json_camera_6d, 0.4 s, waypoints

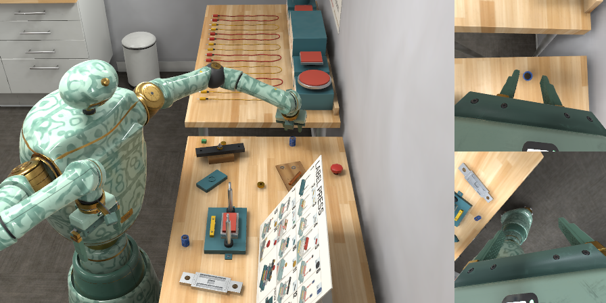R -316 222 1375, 3 79 61, -55 52 -65, 110. L 260 -93 2175, 18 41 89, 95 14 -26, 44. Base. Camera 2147, -3 -79 -61
{"right": {"position": [-0.316, 0.222, 1.375], "rotation": [0.836, 0.314, -0.449, -0.548, 0.522, -0.654], "gripper": 0.110}, "left": {"position": [0.260, -0.093, 2.175], "rotation": [0.236, -0.901, 0.363, 0.954, 0.144, -0.261], "gripper": 0.044}, "base": [0.000, 0.000, 0.000]}

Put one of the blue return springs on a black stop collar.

{"right": {"position": [-0.316, 0.223, 1.374], "rotation": [0.836, 0.315, -0.449, -0.548, 0.522, -0.654], "gripper": 0.110}, "left": {"position": [0.264, -0.048, 2.219], "rotation": [0.117, -0.923, 0.367, 0.988, 0.069, -0.141], "gripper": 0.044}, "base": [0.000, 0.000, 0.000]}
